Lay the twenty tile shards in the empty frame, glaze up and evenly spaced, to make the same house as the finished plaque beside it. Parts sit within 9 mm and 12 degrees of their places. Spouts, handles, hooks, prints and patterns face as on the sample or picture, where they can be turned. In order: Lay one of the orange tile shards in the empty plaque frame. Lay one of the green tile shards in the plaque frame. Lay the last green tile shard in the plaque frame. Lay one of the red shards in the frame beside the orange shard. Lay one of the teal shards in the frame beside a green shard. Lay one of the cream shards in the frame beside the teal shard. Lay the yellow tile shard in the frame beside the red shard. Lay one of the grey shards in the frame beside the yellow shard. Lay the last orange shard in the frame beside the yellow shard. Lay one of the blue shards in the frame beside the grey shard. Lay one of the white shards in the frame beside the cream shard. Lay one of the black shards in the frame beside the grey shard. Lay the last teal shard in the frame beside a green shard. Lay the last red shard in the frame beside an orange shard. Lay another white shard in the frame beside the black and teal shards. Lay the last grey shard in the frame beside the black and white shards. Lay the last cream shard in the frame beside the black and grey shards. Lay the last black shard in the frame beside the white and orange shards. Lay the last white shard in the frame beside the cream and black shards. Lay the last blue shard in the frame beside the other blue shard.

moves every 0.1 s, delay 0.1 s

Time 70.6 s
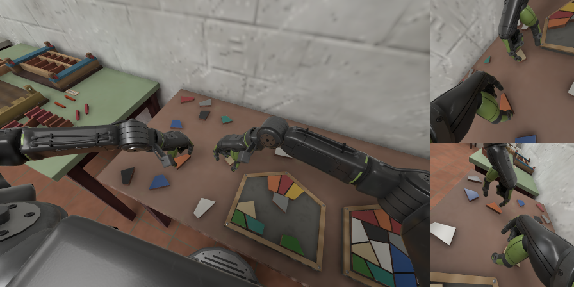C553 R506633331489599487423500564034t515513624i515580625m506544575r490540566l479540559e593584279 L468634336501600499435500424034t515487625i515420625m506457574r490460566l479461560e383566291

R447499517499509502500e451502519 L446499521500475501500
R449502517499509502500 L447499521500476501500
R451506517499509503500 L446498521500476501500
R458512514499508502500 L449498519500477500500
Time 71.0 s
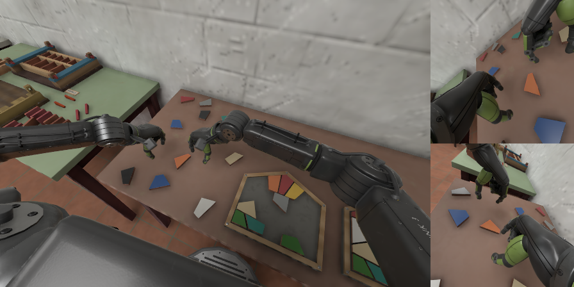C553 R482634339484598486432500573034t515513624i515580625m506544575r490540566l479540559e572584288 L444634345501600499468499405034t515487625i515420625m506457574r490460566l479461560e377558281

R468519511500506502500 L455499517501479500500
R481521506 L465499513501484501500
R493516503500502501500 L477498508500489501500
R500508500500501500500 L489498503500494501500
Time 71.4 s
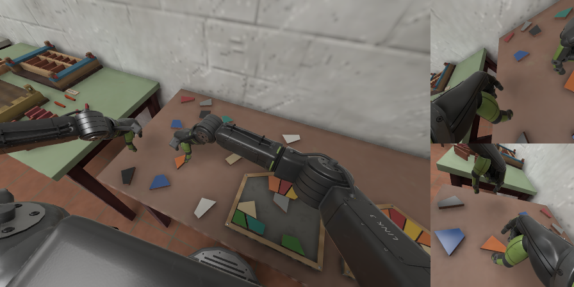C553 R468641345481597486438499579034t515513624i515580625m506544575r490540566l479540559e555588288 L425635353501600499498499400034t515487625i515420625m506457574r490460566l479461560e376554277

R501503499
L500499499
L500499499500500500500
hold
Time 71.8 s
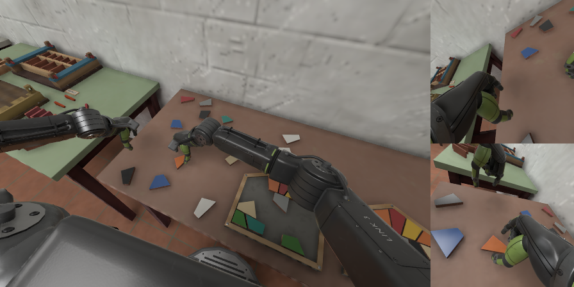C553 R467644345481597486439499579034t515513624i515580625m506544575r490540566l479540559e553589288 L422634354500600499503499400034t515487625i515420625m506457574r490460566l479461560e375554277

hold
hold
L502498499
R503498498 L503498498
hold
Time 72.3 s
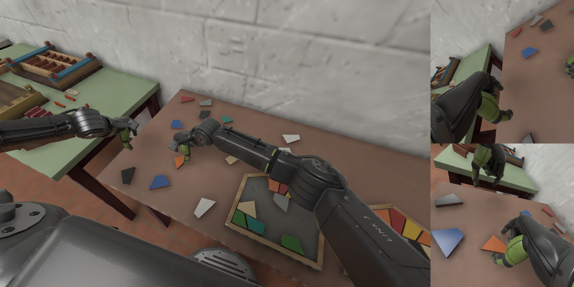C553 R467644345481597486439499579034t515513624i515580625m506544575r490540566l479540559e553589288 L422634354500600499503499400034t515487625i515420625m506457574r490460566l479461560e375554277

hold
hold
R500504499t500505500i500495500
R500509499
